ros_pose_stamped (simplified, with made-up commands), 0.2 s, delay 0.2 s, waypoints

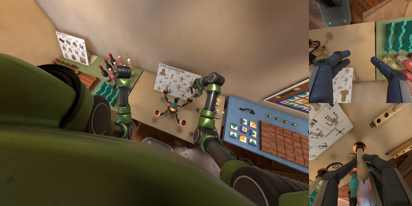R 600 -111 1096, -9 -2 -100, -49 -87 6, 11, tips 0 -15 145, 12 13 146, -12 15 146. L 404 403 1146, -1 -4 -100, 20 98 -4, 48, tips 0 33 146, 12 -32 147, -12 -32 146. Base. Camera 90 24 1828, 39 16 -91, 38 -92 0
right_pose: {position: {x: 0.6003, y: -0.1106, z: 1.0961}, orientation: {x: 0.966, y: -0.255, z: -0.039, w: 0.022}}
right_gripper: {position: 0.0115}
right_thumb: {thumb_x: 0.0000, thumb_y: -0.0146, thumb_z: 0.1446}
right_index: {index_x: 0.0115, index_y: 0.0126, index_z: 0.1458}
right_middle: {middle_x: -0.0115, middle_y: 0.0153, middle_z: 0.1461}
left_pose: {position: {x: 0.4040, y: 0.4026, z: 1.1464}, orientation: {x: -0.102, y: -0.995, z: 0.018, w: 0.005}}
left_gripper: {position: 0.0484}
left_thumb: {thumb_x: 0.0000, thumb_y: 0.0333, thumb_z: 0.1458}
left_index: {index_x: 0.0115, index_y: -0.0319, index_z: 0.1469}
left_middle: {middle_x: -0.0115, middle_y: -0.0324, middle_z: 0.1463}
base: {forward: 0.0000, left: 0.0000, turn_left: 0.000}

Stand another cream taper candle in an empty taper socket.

right_pose: {position: {x: 0.6005, y: -0.1106, z: 1.0855}, orientation: {x: 0.966, y: -0.255, z: -0.038, w: 0.021}}
right_gripper: {position: 0.0001}
right_thumb: {thumb_x: 0.0000, thumb_y: -0.0046, thumb_z: 0.1406}
right_index: {index_x: 0.0115, index_y: 0.0064, index_z: 0.1436}
right_middle: {middle_x: -0.0115, middle_y: 0.0025, middle_z: 0.1405}
left_pose: {position: {x: 0.4040, y: 0.4028, z: 1.1463}, orientation: {x: -0.104, y: -0.994, z: 0.020, w: 0.005}}
left_gripper: {position: 0.0494}
left_thumb: {thumb_x: 0.0000, thumb_y: 0.0344, thumb_z: 0.1447}
left_index: {index_x: 0.0115, index_y: -0.0320, index_z: 0.1469}
left_middle: {middle_x: -0.0115, middle_y: -0.0332, middle_z: 0.1462}
base: {forward: 0.0005, left: 0.0000, turn_left: 0.000}
